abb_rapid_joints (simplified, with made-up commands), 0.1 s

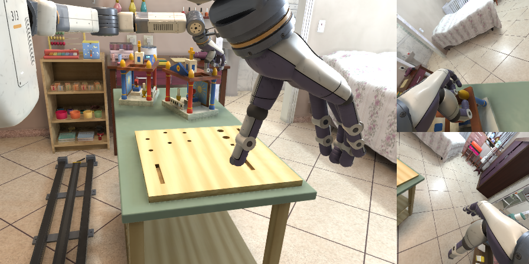R joints 5 110 -2 116 -89 51 -149, 484 -419 287, 0 0 -100, 100 0 0, 96, tips 15 -12 123, 21 106 124, 4 106 125, -13 107 122, -28 104 102. L joints 82 55 -79 63 59 -62 44, 704 510 182, 3 0 -100, -86 -51 -3, 22, tips 17 -22 106, 17 -72 108, 6 -44 71, -10 -41 63, -21 -39 56. Torso joints 672. Base. Camera 294 -704 439, 26 89 -38, 96 -26 5
T_ROB_R: MoveAbsJ [5.0,110.1,-2.4,116.0,-88.7,50.7,-149.1], v10, fine, tool0;
T_ROB_R: g_MoveTo 96.0;
T_ROB_R: Set_thumb [14.9,-12.0,123.1];
T_ROB_R: Set_index [21.1,105.6,124.2];
T_ROB_R: Set_middle [3.9,106.3,125.3];
T_ROB_R: Set_ring [-12.6,106.7,121.6];
T_ROB_R: Set_little [-28.1,104.4,102.2];
T_ROB_L: MoveAbsJ [81.8,54.8,-78.7,62.7,58.7,-61.8,43.9], v10, fine, tool0;
T_ROB_L: g_MoveTo 21.6;
T_ROB_L: Set_thumb [16.8,-21.5,106.2];
T_ROB_L: Set_index [16.9,-72.4,107.6];
T_ROB_L: Set_middle [6.2,-43.9,70.7];
T_ROB_L: Set_ring [-10.0,-41.1,62.7];
T_ROB_L: Set_little [-21.3,-39.1,56.0];
Set_torso [671.6];
Set_base [0.0,0.0,0.0];

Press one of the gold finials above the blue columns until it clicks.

T_ROB_L: g_MoveTo 21.8;
T_ROB_L: Set_thumb [16.9,-20.8,106.0];
T_ROB_L: Set_index [17.0,-72.9,107.7];
T_ROB_L: Set_middle [6.2,-43.8,73.7];
T_ROB_L: Set_ring [-10.1,-40.4,64.8];
T_ROB_L: Set_little [-21.6,-39.8,57.1];
Set_base [0.0,0.1,0.0];
